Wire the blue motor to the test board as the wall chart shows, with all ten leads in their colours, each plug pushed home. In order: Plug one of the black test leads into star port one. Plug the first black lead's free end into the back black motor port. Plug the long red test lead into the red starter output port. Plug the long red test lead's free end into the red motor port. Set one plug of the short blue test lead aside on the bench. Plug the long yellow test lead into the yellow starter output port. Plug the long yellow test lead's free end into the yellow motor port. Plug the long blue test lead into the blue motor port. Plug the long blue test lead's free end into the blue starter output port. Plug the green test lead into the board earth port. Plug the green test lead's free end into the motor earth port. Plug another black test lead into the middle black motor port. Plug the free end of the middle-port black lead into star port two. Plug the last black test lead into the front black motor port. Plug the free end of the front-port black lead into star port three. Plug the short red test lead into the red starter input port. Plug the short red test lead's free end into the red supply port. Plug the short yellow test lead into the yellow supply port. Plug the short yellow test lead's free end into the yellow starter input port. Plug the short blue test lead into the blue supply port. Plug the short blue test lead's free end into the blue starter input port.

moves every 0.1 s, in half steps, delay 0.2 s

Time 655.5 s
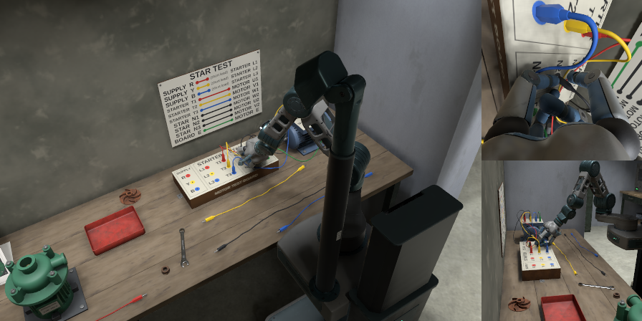C541 R489787586468572561516440579000t500480657i526500661m500476598r480500655e534677523

R498504499
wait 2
R496498499492502491500
R492492501485504480500t500494502
R489488501484506476500t500495501
R489486501484506476500t500499499
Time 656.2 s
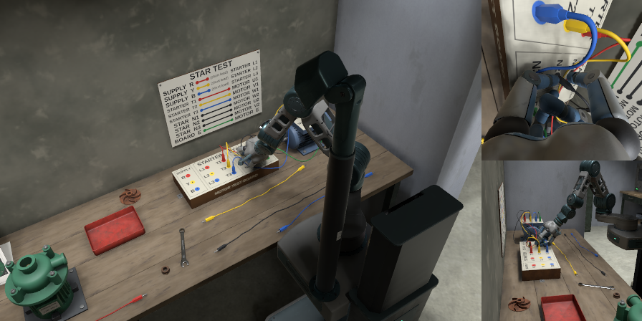C541 R489786586470574560515441580000t500479658i526500661m500476598r479500655e535676523

R490484502484506476500t500503498
R493484502484506476500t500504498i501500498r500500501
R490484502484506476500t500503499i503500498
R490486502484506476500t500502500r500500502
